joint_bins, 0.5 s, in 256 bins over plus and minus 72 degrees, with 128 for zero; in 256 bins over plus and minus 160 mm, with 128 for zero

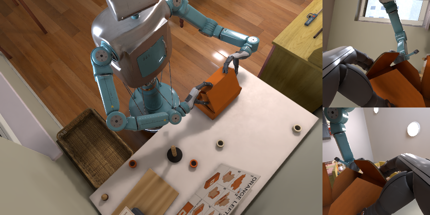R joints 68 36 -87 92 15 29 15, 499 39 972, 47 78 -42, -35 60 72, 85, tips 15 -3 125, 21 97 125, 4 97 125. L joints 35 31 -6 70 126 -91 -116, 509 214 973, 38 -83 -41, 41 55 -72, 79, tips 14 -1 125, 21 -96 126, 4 -94 125. Torso joints 293. Base. Camera 796 -459 2021, -37 24 -90, 72 69 -11

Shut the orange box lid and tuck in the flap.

128 127 122 127 114 135 117 181 127 133 129 128 126 128 128 126 128 125 128 128 127 123 116 104 219 128 130 127 128 126 127 128 127 128 128 128 128 128
